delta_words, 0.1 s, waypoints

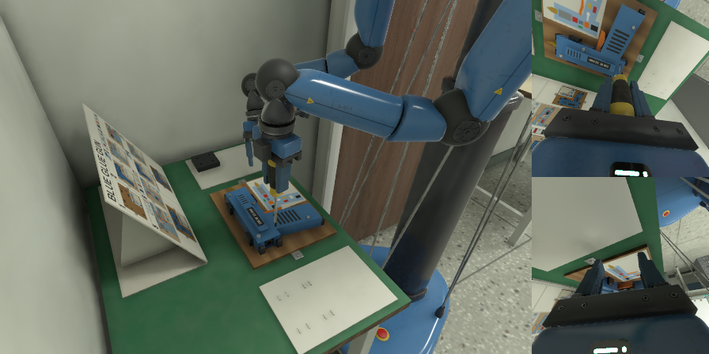R -17 605 842, 10 87 -49, 98 0 19, 60. L 17 456 558, 0 100 0, 62 0 -78, 30. Base. Camera 1432, -1 62 78, 100 1 0

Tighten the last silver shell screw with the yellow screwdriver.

R right 0 cw 1 L left 22 up 1 near 12 ccw 39 close 30 B501500500
